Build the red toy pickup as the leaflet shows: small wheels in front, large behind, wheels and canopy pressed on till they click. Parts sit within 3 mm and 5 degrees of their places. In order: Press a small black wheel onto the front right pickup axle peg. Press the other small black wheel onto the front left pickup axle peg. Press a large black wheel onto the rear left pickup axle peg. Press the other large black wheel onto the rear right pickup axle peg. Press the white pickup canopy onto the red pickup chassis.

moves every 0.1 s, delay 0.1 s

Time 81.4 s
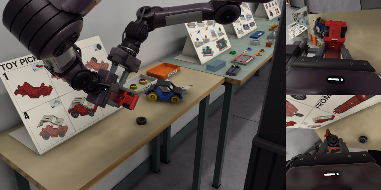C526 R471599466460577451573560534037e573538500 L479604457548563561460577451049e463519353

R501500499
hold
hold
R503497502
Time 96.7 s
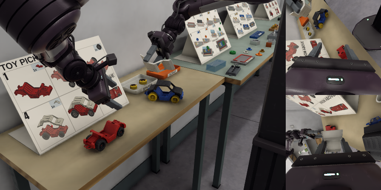C526 R501588492447551432532586539049e604525517 L477595445547566559522556420076e465512340

R473484461477500518500 L509485507529511501500
R474485461478500517500 L509485507529509502500
R477489468485500512500 L509485506529508503500
R483494475493500506500 L509484506530506503500
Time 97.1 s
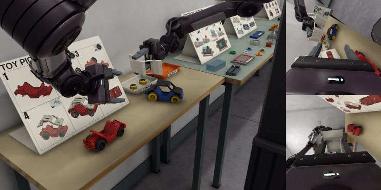C526 R489582475439508421505600506049e593535508 L481589448557538573509586449076e466514340

R491497486 L511484509530504503500
L513485511528503504500
L516489516520502503500
L517494519510500501500
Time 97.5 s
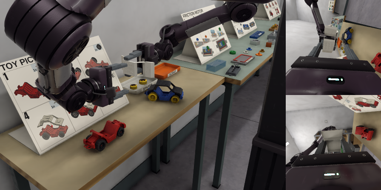C526 R483580468438500421500600500049e588537505 L485582451562507578501600491076e468519344

L511497513
L504499504
L501500500500500500500
hold
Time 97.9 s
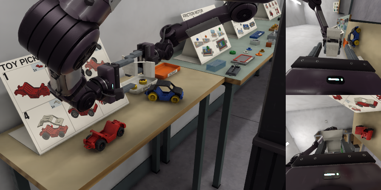C526 R484580469438500421500600500049e588537505 L489581457562500579500600500076e469523347

L501499499
hold
hold
R502499500
hold
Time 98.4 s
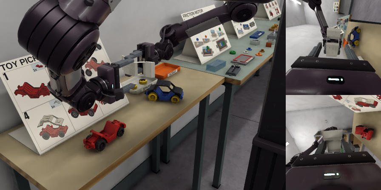C526 R484580468438500421500600500049e588537505 L489581457562500579500600500076e469523347

hold
hold
R501500500 L508499508500499501500
L514499516501498501500
L516498519501497500500
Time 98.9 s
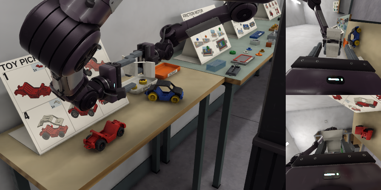C526 R484581468438500421500600500049e588537505 L491580459561500579500600500076e470523347

L514498516500497500460
L509499509500499500460
L504499503500500500460
hold
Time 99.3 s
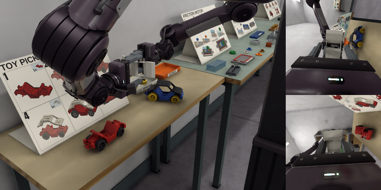C526 R484581469438500421500600500049e588537505 L496580465559500581500600501076e472527349

hold
L501500499500500500469
hold
R502499500
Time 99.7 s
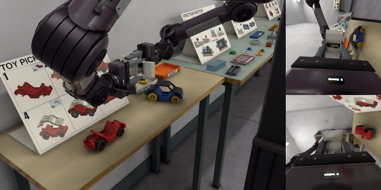C526 R484581469438500421500600500049e588537505 L496580465559500581500600500049e472527349

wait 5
R501499500500500500527
hold
hold
hold
L501499499
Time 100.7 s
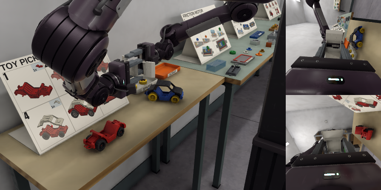C526 R484580469438500421500600500075e588537505 L496580465559500581500600500049e472527349

hold
R507499507 L496500493499500500500
R517500520 L488501481496500500500
R527499528505500499500 L486504477488499498500
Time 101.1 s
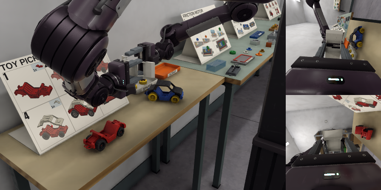C526 R485580470438500421500600500076e589537505 L495580463559500581500600500049e472526349

R534497527515500498500 L491507482478498496500
R537495521523498496500 L496509488471497495500
R536494515528497494500e543472517 L497510490470495496500
R533494512530496494500 L496510489470493496500
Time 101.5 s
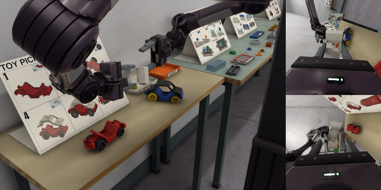C526 R500579482440524423505596526076e609526513 L490584455556526578507593465049e470518340

R531494511529494493500 L495510488470492496500
R527495510525494494500 L495510488470490497500
R522496508519495495500 L494510488471488498500
R514497505512497497500 L494509487472486499500
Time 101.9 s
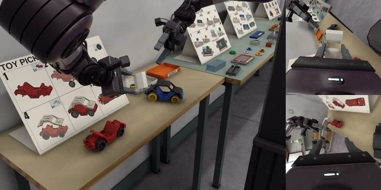C526 R512577486449556435510580560076e618516518 L488588451550553569517572432049e469515338

R507498501505498499500 L495508488473485500500
R502499499 L495508487473484500500
L494508487474483501500
L494508487475482503500
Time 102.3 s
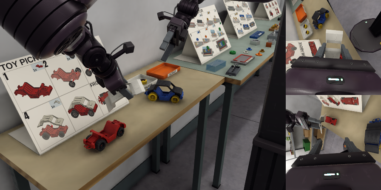C526 R515577488453564440510572569076e620512520 L485592445536578551536539415049e467514339

L495508486476481505500
L494507485477479506500
L494507486478479507500
L494509487478479508500e491511536
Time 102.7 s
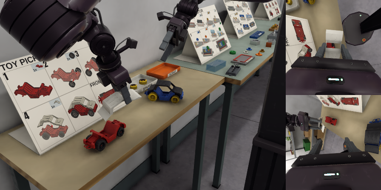C526 R515577488453564439510572568076e620513520 L482596439517595525562509422049e465519350

L492513488479478510500e486504543
L490518492484482509500e485498539
L490524499492491505500e490497527
L492522501497497501500e496499514
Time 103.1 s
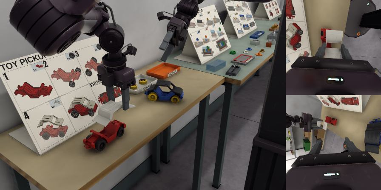C526 R515577488453564439510572568076e620513520 L478602435501600503580501440049e460520362

hold
hold
hold
hold
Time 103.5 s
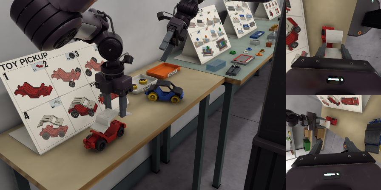C526 R515577488453564439510572568076e620512520 L476607436500600500582500442049e459519365

L500500500
hold
hold
R500499498
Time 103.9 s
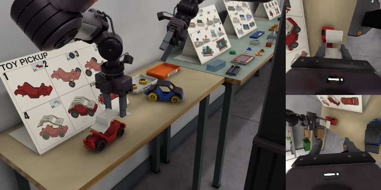C526 R515577488453564439510572568076e620513520 L476607436501600500582500442049e459519365

hold
hold
hold
L492508504499501501500
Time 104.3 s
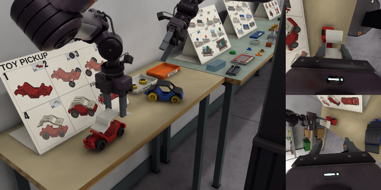C526 R515577488453564439510572568076e620513520 L476607436501600500582500442049e459519365

L484516508498502502500
L486516507
L492513504500501501500
L497512500
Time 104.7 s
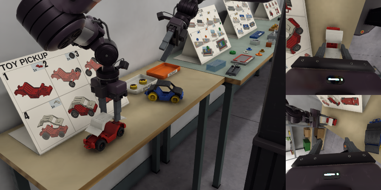C526 R515577488453564439510572568076e620513520 L471613439499600498581500441049e460521370

L499511498
L500509498
L501507499
L501509500
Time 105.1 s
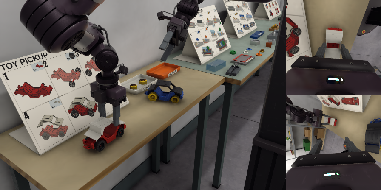C526 R515576487452564439510572568076e620513520 L470617439498600498580500440049e461522371

R499500500 L501511499
hold
hold
hold
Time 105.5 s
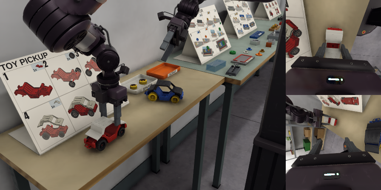C526 R516577488452564439510572568076e619513520 L471617440498600498580500440049e461522371

hold
hold
L498506496
L498502496499500500525
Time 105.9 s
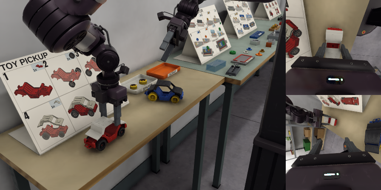C526 R516577488452564439510572568076e619513520 L471617440498600499580500440049e461522371

hold
hold
hold
hold
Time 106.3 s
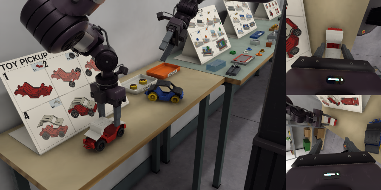C526 R515577488453564439510572568076e619513520 L470618439499600498580500440063e461522371

hold
L501496499
L501485499
L501472500
